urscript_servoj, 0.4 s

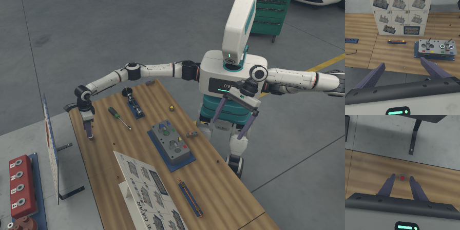R joints 103 70 -97 47 -95 84 18, 488 -697 73, 18 -15 -97, -66 -75 0, 52. L joints 135 36 -92 120 -76 73 59, 407 35 259, 50 -28 -82, -50 -87 0, 128. Torso joints 313. Base. Camera 1062 41 1025, -63 -25 -73, -32 95 -5
servoj([1.8063, 1.2153, -1.6883, 0.8281, -1.6522, 1.4723, 0.3223]) # right
rq_move(152) # right
servoj([2.3557, 0.6197, -1.6079, 2.0923, -1.3194, 1.2761, 1.0213]) # left
rq_move(0) # left
set_torso([0.313])
set_base([0.000, 0.000, 0.0000])

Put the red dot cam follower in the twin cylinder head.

servoj([1.7714, 1.1984, -1.6925, 0.7891, -1.6534, 1.4223, 0.3437]) # right
servoj([2.3550, 0.6192, -1.6079, 2.0911, -1.3187, 1.2763, 1.0203]) # left
set_base([0.000, 0.000, -0.0001])
